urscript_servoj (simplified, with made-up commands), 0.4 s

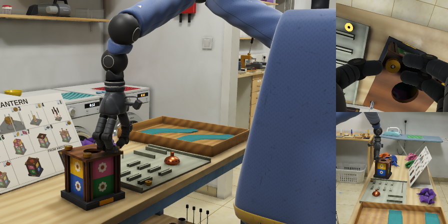R joints 119 11 -110 116 -65 19 92, 597 93 157, -1 0 -100, -20 98 0, 29, tips 0 -26 159, 15 25 160, -15 25 160. Torso joints 627. Camera -242 975 506, 58 -79 -19, -80 -59 2
servoj([2.0779, 0.1977, -1.9273, 2.0296, -1.1259, 0.3402, 1.6137])
rq_move(207)
set_thumb([0.000, -0.026, 0.159])
set_index([0.015, 0.025, 0.160])
set_middle([-0.015, 0.025, 0.160])
set_torso([0.627])

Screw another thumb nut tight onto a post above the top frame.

servoj([2.1306, 0.1790, -1.9894, 2.0317, -1.0458, 0.3672, 0.8378])
set_thumb([0.000, -0.027, 0.159])
